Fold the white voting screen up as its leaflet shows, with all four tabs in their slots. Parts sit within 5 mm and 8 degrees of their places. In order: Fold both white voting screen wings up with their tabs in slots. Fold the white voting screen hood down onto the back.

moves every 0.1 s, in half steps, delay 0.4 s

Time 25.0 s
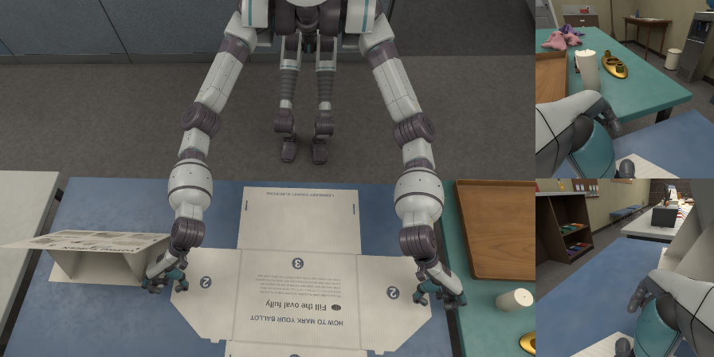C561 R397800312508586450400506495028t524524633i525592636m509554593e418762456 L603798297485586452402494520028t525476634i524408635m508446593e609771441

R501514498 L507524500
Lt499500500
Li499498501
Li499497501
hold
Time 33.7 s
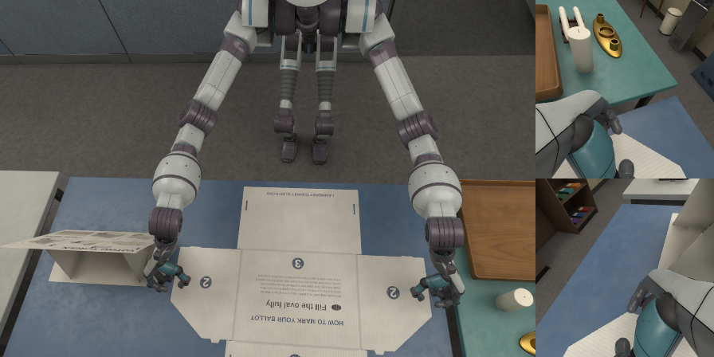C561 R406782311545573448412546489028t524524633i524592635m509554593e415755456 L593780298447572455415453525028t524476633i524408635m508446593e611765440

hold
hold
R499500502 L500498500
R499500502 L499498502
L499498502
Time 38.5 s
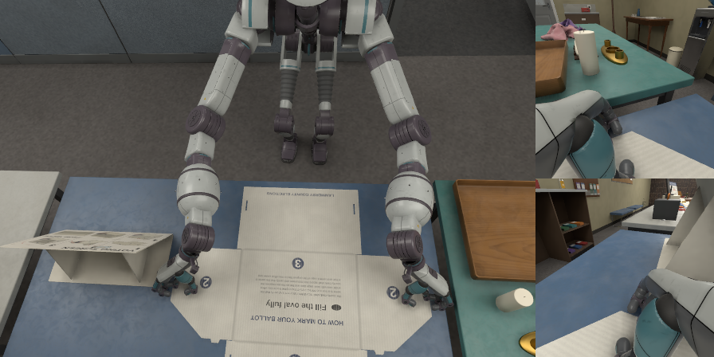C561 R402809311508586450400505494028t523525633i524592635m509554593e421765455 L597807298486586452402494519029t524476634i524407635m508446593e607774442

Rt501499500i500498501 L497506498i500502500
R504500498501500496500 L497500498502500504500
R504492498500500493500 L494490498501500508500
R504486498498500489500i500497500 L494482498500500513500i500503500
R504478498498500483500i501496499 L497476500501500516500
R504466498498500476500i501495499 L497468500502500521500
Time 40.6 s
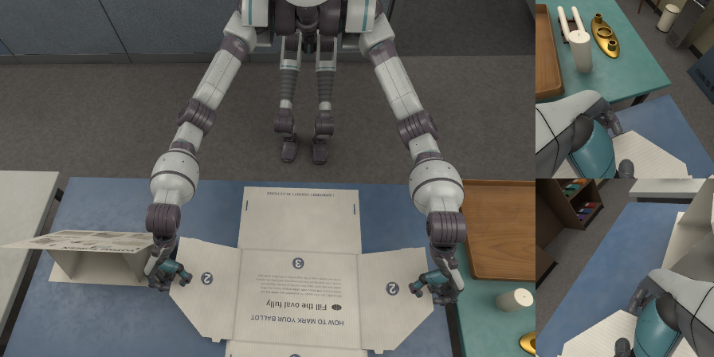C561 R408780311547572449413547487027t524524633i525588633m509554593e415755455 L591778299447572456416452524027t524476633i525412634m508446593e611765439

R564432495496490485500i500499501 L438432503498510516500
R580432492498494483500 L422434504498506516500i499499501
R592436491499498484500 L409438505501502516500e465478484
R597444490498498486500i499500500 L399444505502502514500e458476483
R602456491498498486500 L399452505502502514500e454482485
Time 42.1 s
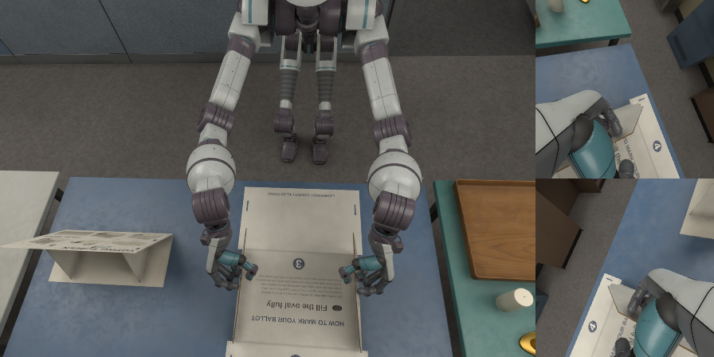C561 R469753307571549450434572479029t524524633i524592635m509555594e436751447 L530750303423550459438427529028t524476633i524408635m508446593e584759432

R428488506503500527500 L571488495499502474500
R414494508505500531500 L586494494498500469500
R402504507503500532500 L595508493497500468500i500500501e550482500
R401516506503500532500 L599514491497500468500
R401526509503500532500e458494513 L598524493497500468500
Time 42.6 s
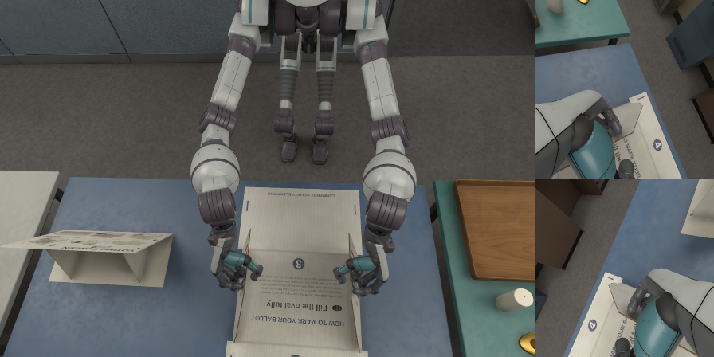C561 R464752308565557450427565479029t524524633i525592635m509555593e434749447 L536749303428556459431434530028t524476633i525408635m508446593e586757431

R407528508503500532500m500500501e461498516 L592528494498500466500
R412514507503502532500e469494515 L585516493499500467500
R424494506501502533500e475486506 L578494493498500469500
R446470505501500533500e484472501 L555472496497500468500i500500499
R469458505503500532500e500468497 L530460500497500468500
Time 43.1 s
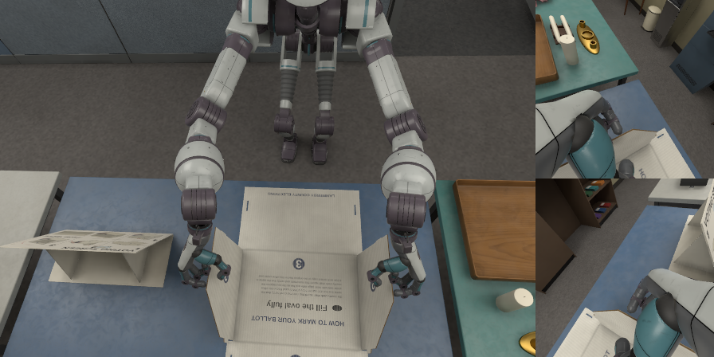C561 R437757310546575452411541480029t524524633i525592635m509555592e424746450 L563755301449575458414459531028t524476633i525408636m508446593e599754433

R490456500503500530500 L507458500497500470500
R501470498502500524500 L498470499498500476500
R504484498499500514500 L494484498500500487500
L496496499501500496500
R500500500500502500500
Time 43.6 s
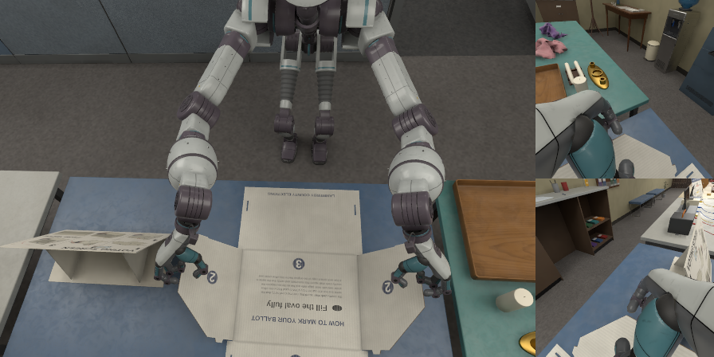C561 R423751311522586453403514481029t524524633i525592635m509555593e422739450 L576748301472585456406486532028t524476633i525408635m508446593e602748433

hold
hold
hold
hold
hold
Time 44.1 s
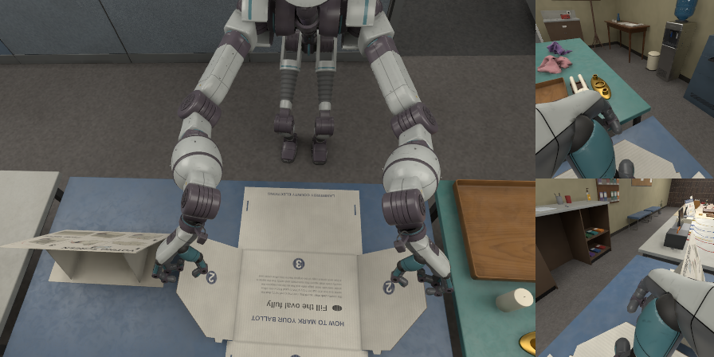C561 R424748311516587453402508481029t524524633i525592635m509555593e422738449 L576746300477587456406491532028t524476633i525408635m508446593e601746432

L500498500
hold
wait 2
Lt500500502i500499503m500500501
Lt501506510i500491512m499499514
Lt502519519i501477519m498486539
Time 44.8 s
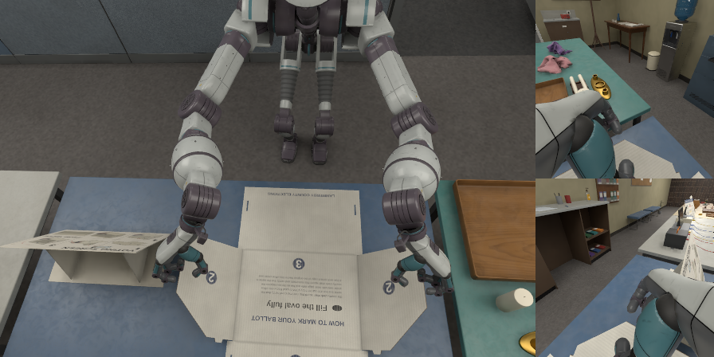C561 R424749311516587453402508481029t524524633i525592635m509555593e423738449 L576746300477587456406491532028t524476633i525408635m508446593e601746432

Lt499530517i503471515m498450556
Lt500530507i506478505m498435544
Lt497518500i505490500m500448519
Li502494499m500473502
Lt498503499m500486499
hold
Lm500495500
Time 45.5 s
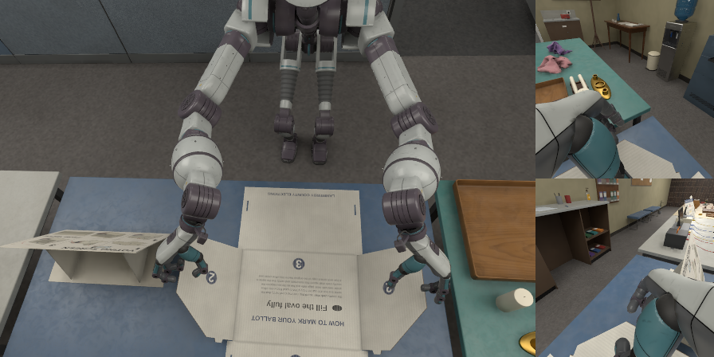C561 R424749311516587453402508481029t524524633i525592635m509555593e423738449 L576746300477587456406491532105t524509653i529375655m506391655e601746432

Rt500497506i500506508m499500508
Rt500486516i501519517m498510533
Rt499473519i502530517m497542555
Rt498468511i505524509m498570548
Rt498477502i505516500m499562524
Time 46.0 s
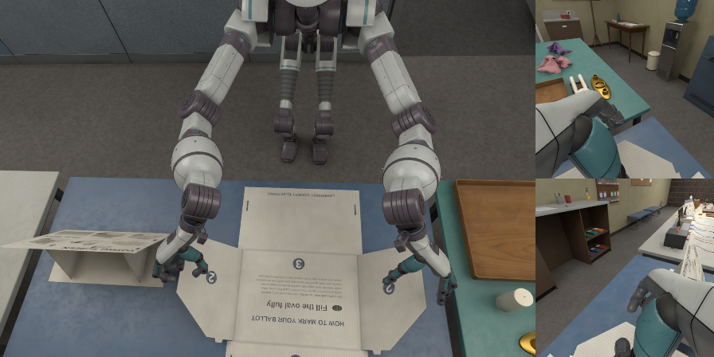C561 R424749311516587453402508481029t524524634i524592636m509555593e423738449 L576746300477587456406491532119t522514652i529373654m506370654e601746432

Rt498489499
Rt499496499i501504499m500512500
hold
Rt500502501i500498501m500499500 Lt500498501i501500500
R500500500498488506500t500510502i500491502m500495500 L500500500496512495500t499490502i500503500m500504500
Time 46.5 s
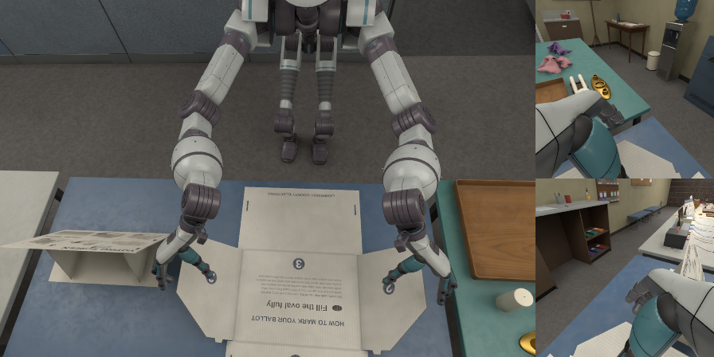C561 R424749311516587453402508481116t522488652i529628654m505623655e423738449 L576746300477587456406491532119t522514651i529373654m506370655e601746432

R500502500495470516500t500511501i500488501m500491500 L500500500492530484500t500486502i500506500m500507500
R498502499491450528500t500512501i500488500m500490500 L502500501486550475500t500486501i500507500m500510500
R500500500488430536500t500509500i500490499m500489500e417536548 L502498501479568467500t500489500i500506499m500511500e588534536
R499500502486418542500i500491500m500490500 L503496500476582462500t500491499i500507499m500511500
R499498502482410544500t499502498i500490500m500489500 L502496501475590459500t500490499i500508499m500511500
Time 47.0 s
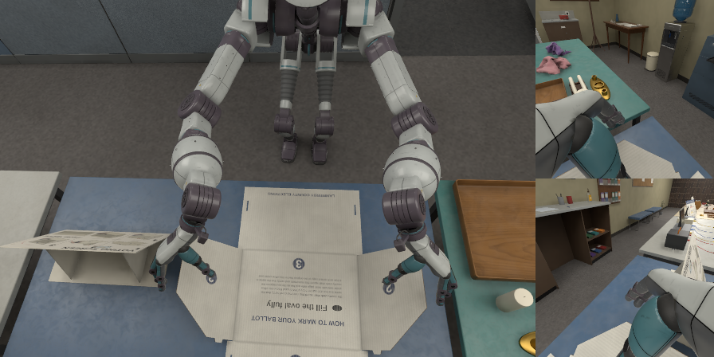C561 R424748310516587453403505475113t522491653i530623655m505626655e419741451 L576746300477587456408495538113t521508653i530377656m506372655e604748433

R500500500483414542500t500505499i500490500m500489500e426510552 L500500503477584460500t500490500i500510500m500510500e585512540
R497500500485428534500t500508500i500489500m500489500 L502500501479572467500t500489500i500510500m500510500e572490534
R499500502489438529500t500510500i500490500m500489500 L502500501482564474500t500489500i500511500m500511500
R499500502490440527500t500511500i500495500m500494500 L503498500485560476500i500511500m500511500
R498498499489444524500t500511500i500496500m500495500 L503500500487554478500t500499500i500505500m500505500
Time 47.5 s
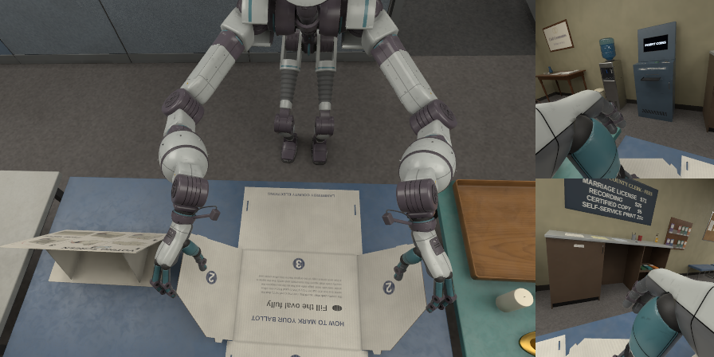C561 R424749311515588454446468422083t521503653i530606655m505608655e399747463 L576746300479588457457531585080t522489653i530390654m506389654e626754443

R497498498488450523500t500501500i500498500m500499500e497490500 L501498498486550479500t500499500i500505500m500505500
R498498499490452523500t500508499i500491499m500495499 L503498500486550479500t500498500m500502500
R497498500492452524500t500501500i500499500m500498500 L503498500487550480500t500502500i500501500m500501500
R500498500492450524500t500504500 L503500500488550479500t500499500i500501500m500502500
R500500497491448526500t500506500i500498500m500498500 L501502498487550478500t500491499i500507499m500504499
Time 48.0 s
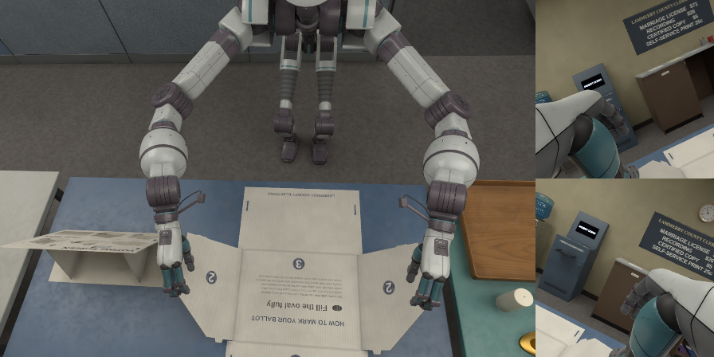C561 R424749311516587454506453412056t521518653i530595655m505596655e394745467 L576746301479588456517547587055t522478653i530404655m506403655e634751447

R500500497491448526500t500499500i500501500m501500500 L498500499487552478500t499500500i500501500m500501500
R500500500493456522500t500501500i500501500m500499500 L500500500488546479500t500501500
R502498501495468516500t500499500m500501500 L500498500492534484500
R502498501498476513500i500501500 L500500500494524488500
R500498500499478512500 L500498500496520489500
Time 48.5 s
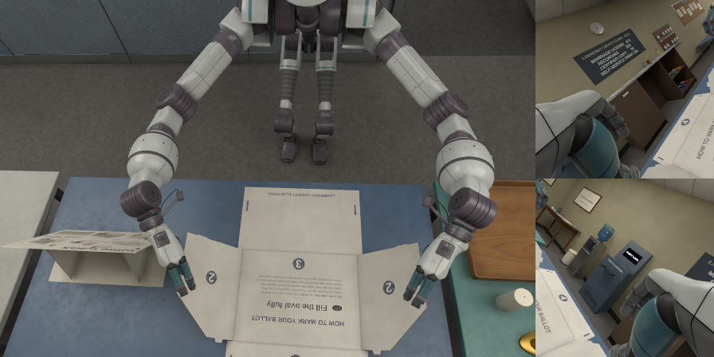C561 R423749310516587453554453431047t522524653i530590654m505593654e403741460 L576746300478587456562548562044t522474653i530410654m506408654e628748443

R501498498499480512500 L498502499496520489500
R501500498497480510500 L501500498496520489500
R502500501498486509500 L500500500496522489500
R506498505e519478494 L500498500496518492500
hold
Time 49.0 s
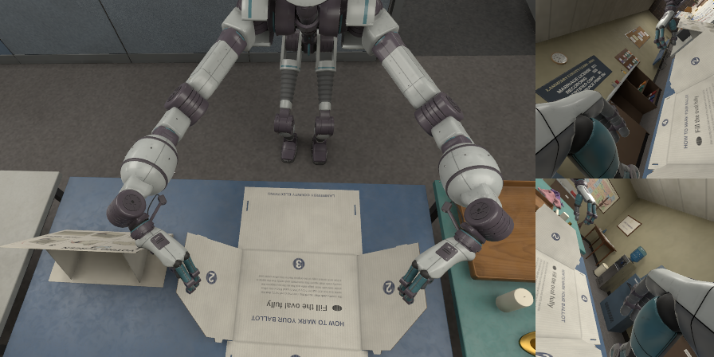C561 R423749310517587453577459452050t521523653i530593654m506593654e417729452 L576746301477587456583541538049t522477653i530407655m506407654e619742438

hold
hold
hold
hold
hold
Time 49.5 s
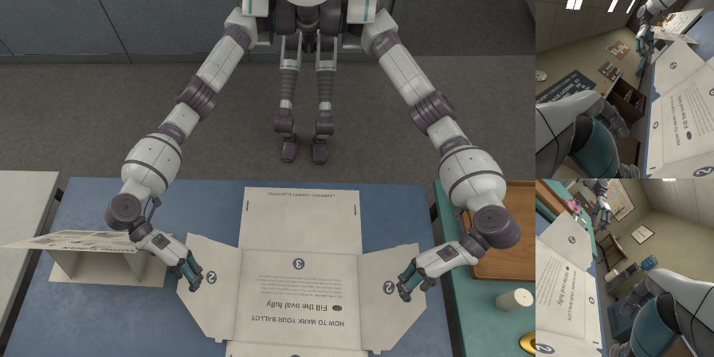C561 R424749311517587453583462459050t521523653i530593654m506593654e424721449 L576746300477587456590537525049t522477653i530407655m506407654e613736435

R497498500e492508504 L500500500
Re492508504 L502500501
R500500500
hold
hold
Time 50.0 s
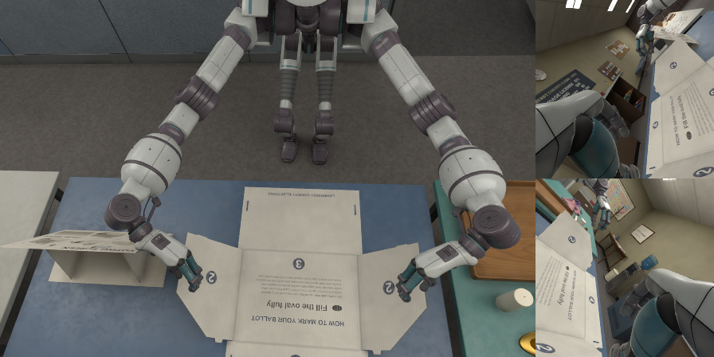C561 R424749311516587453583462458050t521523653i530593654m506593654e424721449 L576746300477587456590536525049t522477653i530407655m506407654e613736435

R494508505499496512500 L506510505497504488500
R490518510496490525500 L512518507494508475500
R485524514497488530500 L514522508493510472500e514492508
R488522513497488530500 L513520510493510472500
R488518513496488529500 L517522510493510472500
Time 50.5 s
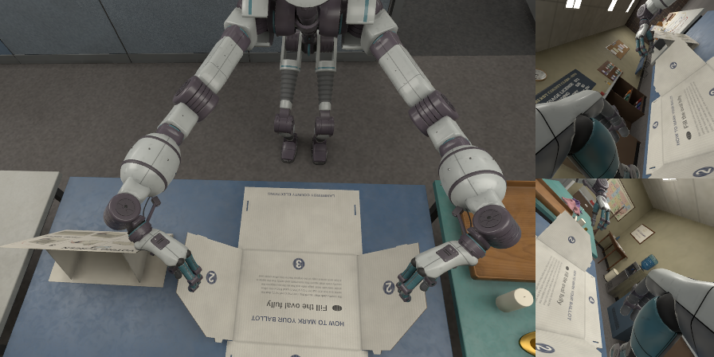C561 R424748311516587453583463459050t521523653i530593654m506593654e422723449 L577746301478587456590536525049t522477653i530407655m506407654e614737435

R488520513496488529500 L517524510493510472500
R486524512499488529500 L516522509491510471500
R489522512499488529500 L513522510490508473500
R489520512496488529500 L516524509492508474500
R486520512497490528500 L517522510495510474500
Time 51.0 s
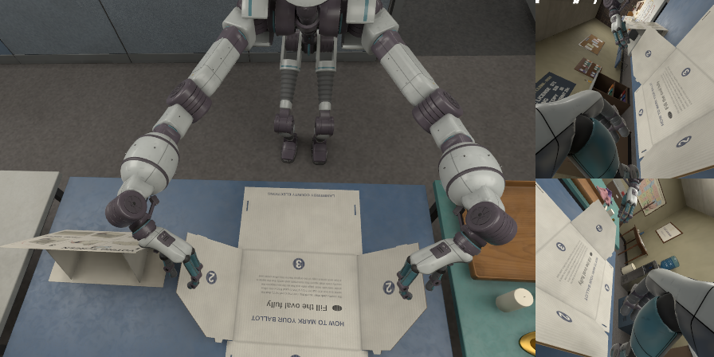C561 R420754314496587450594486469050t521523653i530593654m506593654e413729453 L582752303497587451598512515049t522477653i530407655m506407654e618736437

R489516512498492523500 L511516508494508478500
R491512508500494517500 L508512506496504485500
R496506505 L505508504499502492500
R502500501500498503500
R500500500
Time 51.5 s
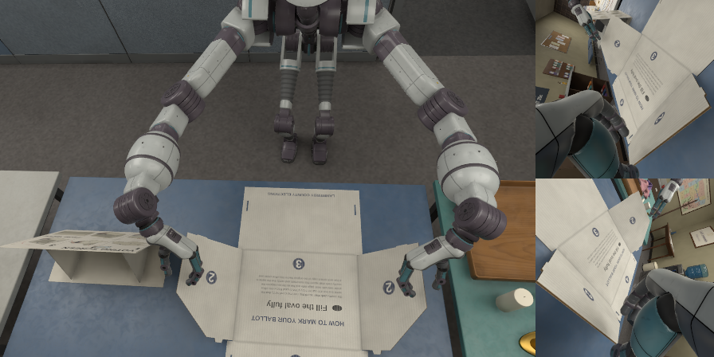C561 R416759317479582446597511479050t521523653i530593654m506593654e407733456 L586758305514582444599488506049t522477653i530407655m506407654e623739439

L500500500
hold
hold
R505520504 L499522504
R510542507t500501500i500499500m500498500 L500546507t500499500i500502500m500502500
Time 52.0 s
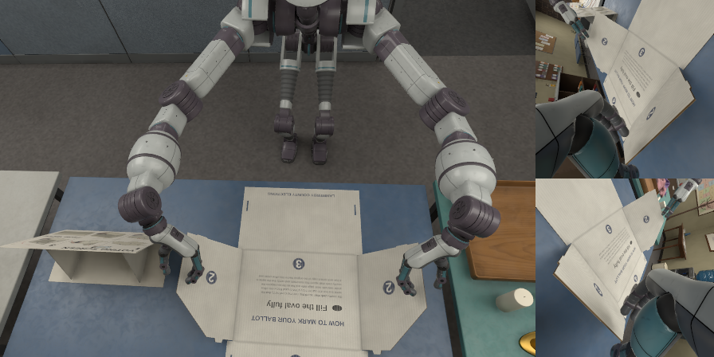C561 R414761318475580446597517481050t521523653i530593654m506593654e407733457 L587759305517580443598483505049t522477653i530407655m506407654e624739440

R506556505t500505500i500496500m500495500 L501558506t500496500i500505500m500505500
R503552500498500499500 L497550500i500505500m500505500
R508532499t500504500i500496500m500495500e493518510 L492532501499502502500t500496500i500505500m500505500
R516512502497498498500t500503500i500496500m500495500e490510507 L485512504496504502500t500497500i500505500m500505500
R529494501492496497500t500503500i500496500m500495500e488510509 L475496506494504505500t500497500i500505500m500505500e512508507
R534492501492496497500t500503500i500496500m500495500 L468490506494504505500t500497500i500505500m500505500
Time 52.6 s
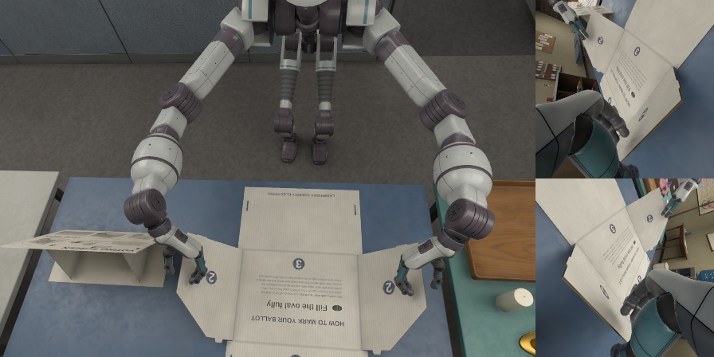C561 R416769319475580446597517481044t522526653i530590654m506590654e404740459 L587768306517580443598483505044t522475653i530410655m506410654e626745441

R537486500491496496500t500504500i500496500m500495500 L464486505492504504500t500496500i500505500m500505500
R538488499492496494500t500499500i500496500m500495500 L461488506491504506500t500501500i500505500m500505500
R538490499492494494500i500496500m500495500 L464490505492504507500i500505500m500505500
R541488498491494496500i500496500m500495500 L464492505492504507500i500505500m500505500
R540490500491496496500i500496500m500495500 L461492506492506507500i500505500m500505500
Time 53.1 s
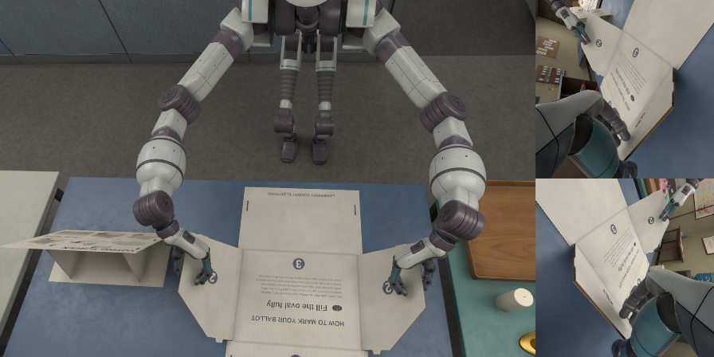C561 R422770319478578441597514482033t521530653i530584654m506582654e402743461 L581770307513578439599486503032t522471653i529418655m506418655e628748443

R540492500492496497500i500496500m500495500 L461490506491506506500i500506500m500505500
R538492499491494496500i500495500m500495500 L462490504491504506500i500506500m500505500
R540492500491494496500i500495500m500495500 L462494507494504505500i500506500m500505500
R538494499491496496500i500495500m500495500 L461494506494504505500i500506500m500505500
R541494498491496496500i500495500m500495500e499508502 L461494506491506506500i500505500m500505500e500508503
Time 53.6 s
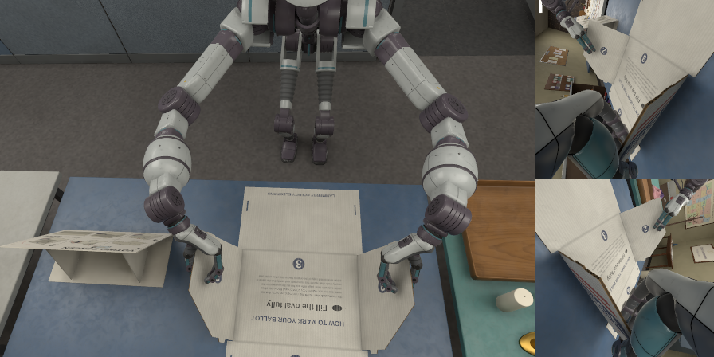C561 R433767318484574434599508485027t521528653i530578654m506574654e401747462 L570767308506574433600491500026t521472653i529426655m506426655e628752444

R541496498491494496500i500495500m500495500 L462498504491504506500t501493499i500503498m500501499
R541498498491496496500i500495500m500497500 L464502505492504507500t502483497i500508496m500503498
R537504497491496496500i500495500 L465508504492504507500t503474494i500512494m500505496
R530506497492496497500t502510499i500497499m500499499 L470510503492502504500t503475494i500512495m500506497
R522510497492498497500t502520496i500493496m500496497 L480502500493502502500t502482495i499511496m500506498
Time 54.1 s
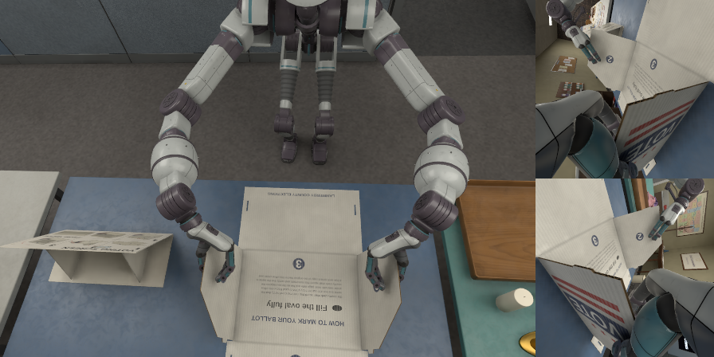C561 R444764318490569428599504489020t520528653i530570655m506567655e401750462 L560764310500569428600496496018t520473653i529435655m506433655e628754444

R517510498t502522495i500492495m501495497 L486504499496502502500t502483495i499513495
R508502499t502516496 Lt502482494i499515494m501505499
Rt501512497i500493498m500495499 Lt503480494i499516494m501505499
R500498500498498499500t501512497i499492497 Lt502479494
Rt501514497i499490497m500493498 Lt502478493
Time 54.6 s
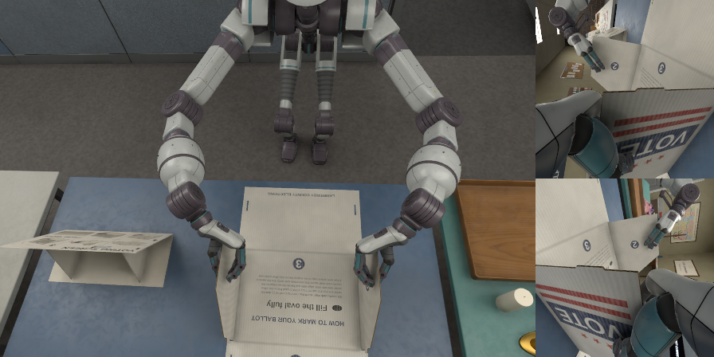C561 R452764318494565424600501492003t522538651i529561652m506562653e402753463 L552763311495565424600499493000t521459651i529440653m506440651e627757444

Rt502516495i499489496m501493497 L502508497500500500500
Rt502518495i500488496m501492497
Rt502520494i500486495
Rt502522493
R500502497t502523492i498486494m501493496
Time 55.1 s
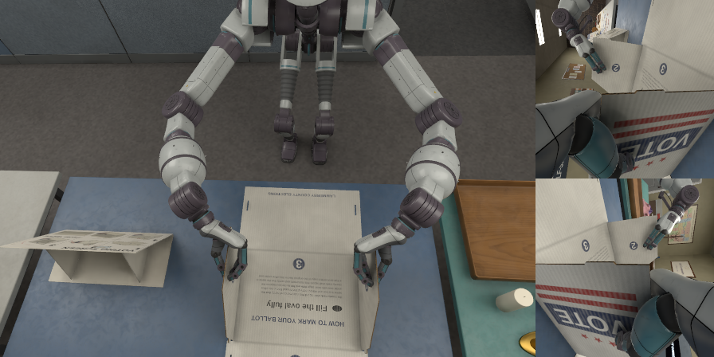C561 R453763318495564423600500493000t522541652i529560652m506560653e402754463 L551763311495564424600500493000t521460652i529442653m507442652e627758445

hold
L501506498
hold
hold
R505494504497502500500 L496496505496500499500
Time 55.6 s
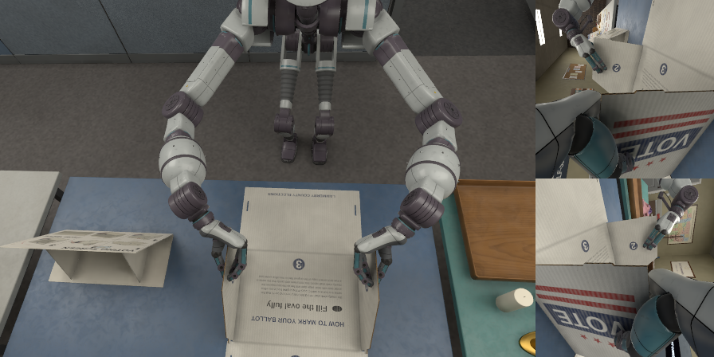C561 R453763318495564423600500493000t521541652i528558653m506559654e402754463 L551763311495564424600500493000t521460652i529442653m507442652e627758445

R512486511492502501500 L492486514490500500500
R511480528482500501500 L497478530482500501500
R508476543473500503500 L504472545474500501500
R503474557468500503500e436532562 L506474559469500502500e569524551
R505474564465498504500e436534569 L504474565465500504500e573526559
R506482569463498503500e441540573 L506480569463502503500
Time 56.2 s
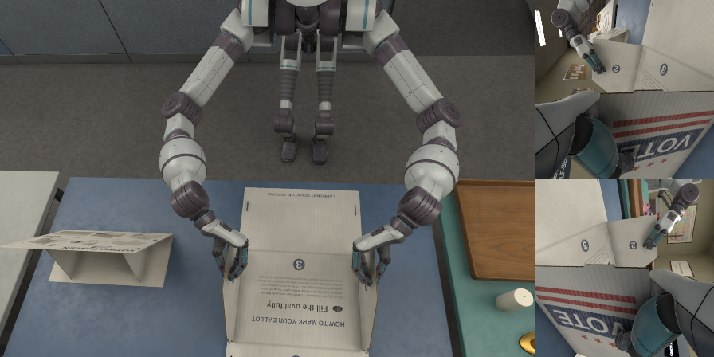C561 R454762319494561421600500492000t521541652i526558653m506559654e398756466 L550761313495561421600500493000t521460652i529442653m507441652e631759447

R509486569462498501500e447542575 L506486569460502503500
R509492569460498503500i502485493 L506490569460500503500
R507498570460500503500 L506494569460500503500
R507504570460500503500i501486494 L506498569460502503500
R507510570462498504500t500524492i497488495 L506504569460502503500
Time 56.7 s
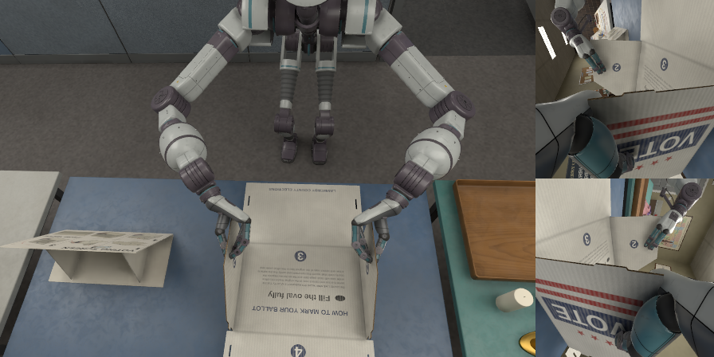C561 R455754335493534406600500492000t521541652i526558653m507558654e382765484 L551754329494534406600500493000t521460652i529442653m507441652e649767463

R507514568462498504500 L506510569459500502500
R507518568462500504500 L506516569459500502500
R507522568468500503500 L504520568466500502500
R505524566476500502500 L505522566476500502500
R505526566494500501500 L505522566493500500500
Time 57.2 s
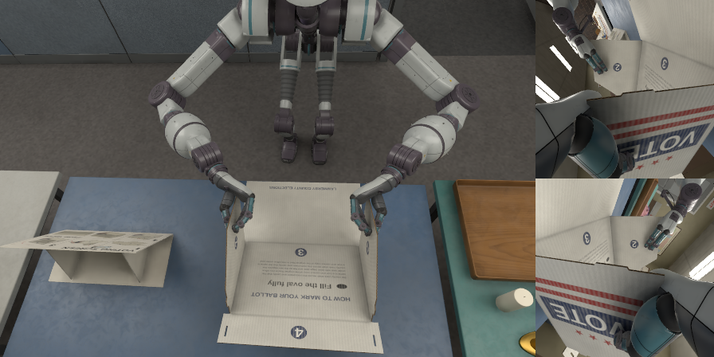C561 R457752353493501400600500493000t523540653i531558653m507558653e375779503 L552752347493501400600500493000t521460652i529442653m507441652e658780481

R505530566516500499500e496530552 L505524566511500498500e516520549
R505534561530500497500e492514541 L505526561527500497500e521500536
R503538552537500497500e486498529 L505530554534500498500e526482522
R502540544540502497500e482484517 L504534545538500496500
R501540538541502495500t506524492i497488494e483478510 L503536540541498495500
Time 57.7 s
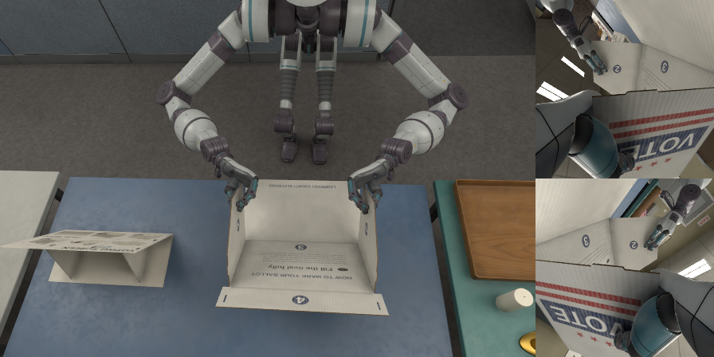C561 R458755372493483402600500493000t521540653i532558653m507558653e375793519 L554756367493484402600500493000t521460652i529442653m507441652e661793498

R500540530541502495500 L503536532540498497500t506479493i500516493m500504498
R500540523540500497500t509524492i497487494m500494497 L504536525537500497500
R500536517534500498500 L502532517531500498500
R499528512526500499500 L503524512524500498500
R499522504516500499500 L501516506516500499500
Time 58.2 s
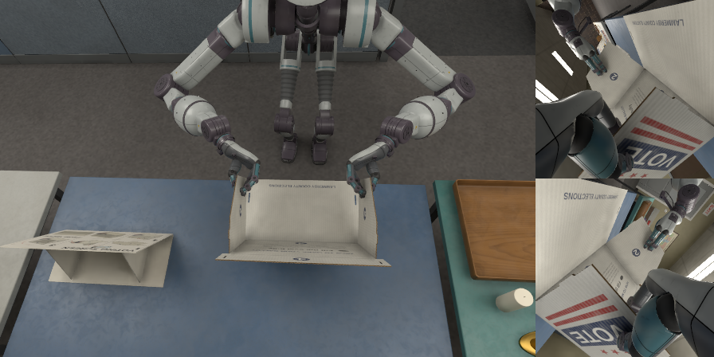C561 R459762387493513401600499493000t518541652i532558653m507558653e370789524 L554763381493514401600500493000t519459652i529442653m507441652e668786502

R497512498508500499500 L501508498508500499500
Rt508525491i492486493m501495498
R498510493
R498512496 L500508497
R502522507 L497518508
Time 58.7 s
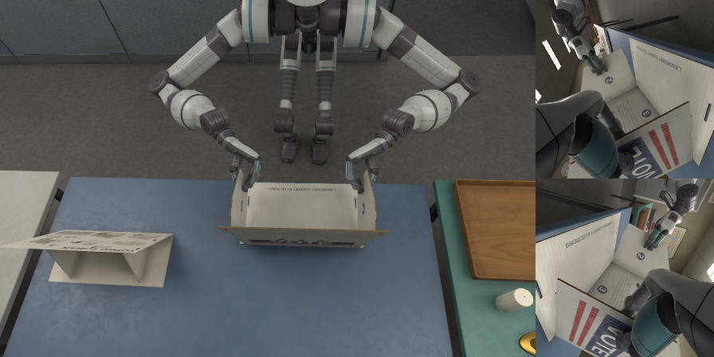C561 R460768392493532405600500493000t520540653i536558653m506558653e368785524 L555769386493533406600500493000t521459652i528442653m506441652e670781501

R504532518t509524492i495484492m500494497 L496528519
R502538524 L498534526
R500538523 L500534523
R499532514 L501528516
R500526507t510525491i499485493 L501520508
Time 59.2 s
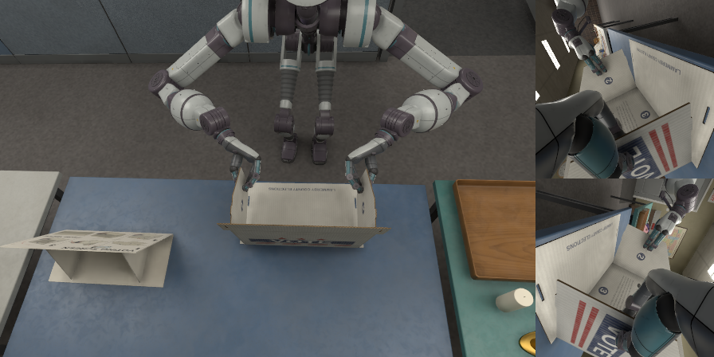C561 R460770394494533406600500493000t520541652i533558654m507559653e367786526 L555771388493534406600500493000t521459652i528442653m506441652e670782503

R497518500 L502514501
R495516496 L503512500
R494514495 L504510498
R494514495 L505508496
R496516495 L502510497
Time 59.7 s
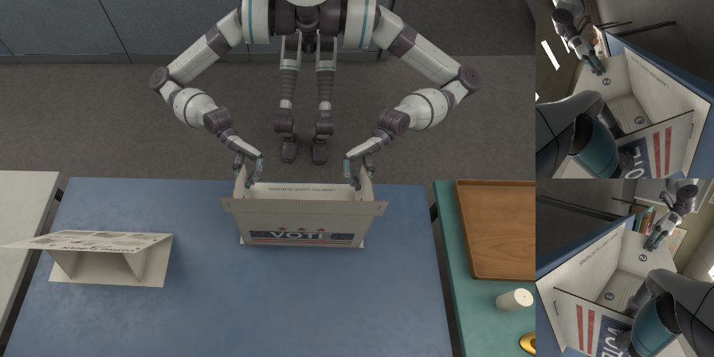C561 R461777399493533406600500493000t521541652i529558653m506558653e366787532 L555777393493533406600500493000t521459652i528442653m506441652e672783508

R499518494 L500514497
hold
L498512496
R499510494 L498504496
R499502494 L500498497
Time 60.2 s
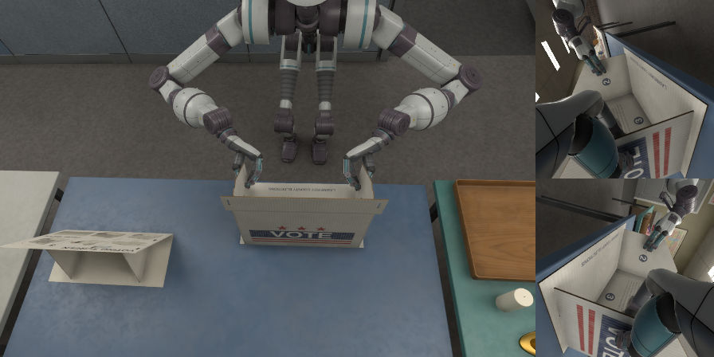C561 R461777399494532406600500493000t521541652i529559654m506559653e366787532 L555778393493533406600500493000t521459652i528442653m506441652e672783508

R499496494 L500492497
R498492496 L500486497
R498494496
R498498499
L500498500
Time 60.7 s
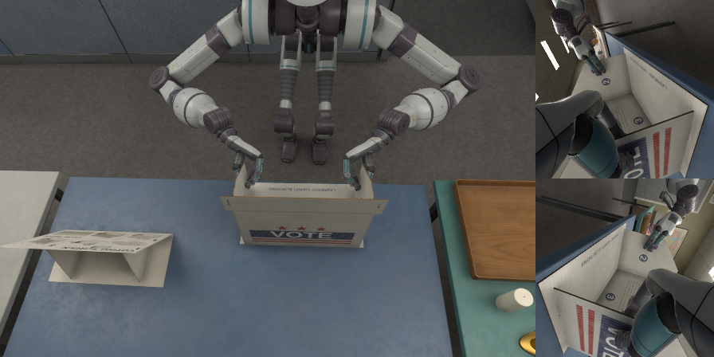C561 R461777399493533406600500493000t522541652i529558653m506559653e366787531 L555778393493534406600499493000t521459652i528442653m506441652e672783507

hold
hold
hold
R500506500 L500506500
R500510500t506518495i500488495m500495498 L500510500t503484496i500513495m500503499
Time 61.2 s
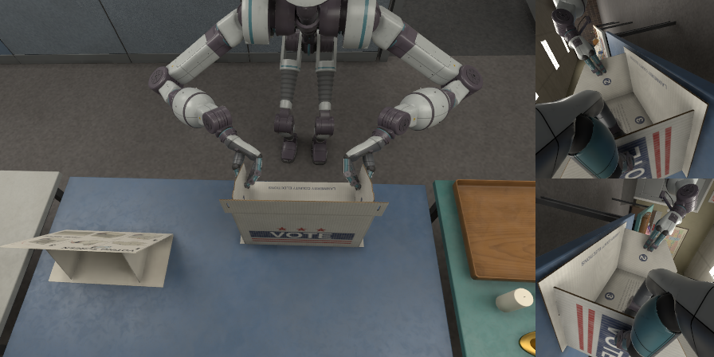C561 R460775399493534406600500493000t522541652i529559653m506559653e366786531 L555776393493534406600500493000t521459652i528442653m506441652e672782507

R498510499t502506498i500496498m500498499 L500510500t501495499i500504499m500501500
R500508497t500499500i499500500m500501500 L500506500t500501500i501500500m500499500
R498506499i499501500 L501504498i501499501
Ri500504501m500502500 L503502500m500499500
R496502499t501500500i500505502 L503500500t500500499i500499500m500499500
R494502498t501498500i500508502m500503500 L503500500t500503500i499498500m500497500
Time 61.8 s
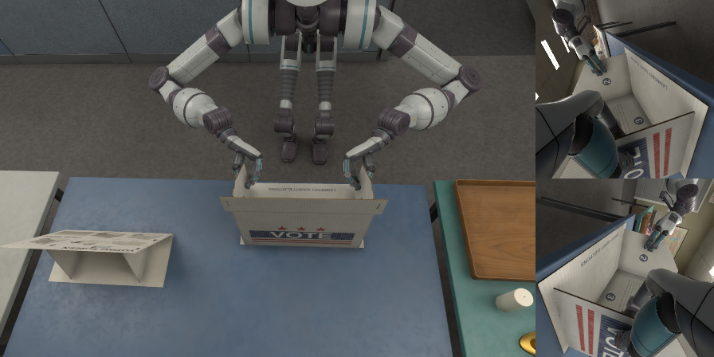C561 R460777399493534406600500493000t521540653i530558653m505559653e366787531 L555777393493534406600500493000t521460653i528442653m506441653e672783507

R493500500t501494500i500511500m500509501 L506498499t500506500i499490500m500489500
R494494501t500492500i500520499m500513500 L507492500t500509501i500488498m500480502
R498474503t500490500i500516497m500519500 L505474504t500510501i501477499m500483501
R499450504503500500500t500490501i500517500m500516501 L502450504503500500500t500511501i502481501m500485501
R498420506506500499500t500489501i500513502m500514501 L501422506506500499500t500511501i501485502m500489501
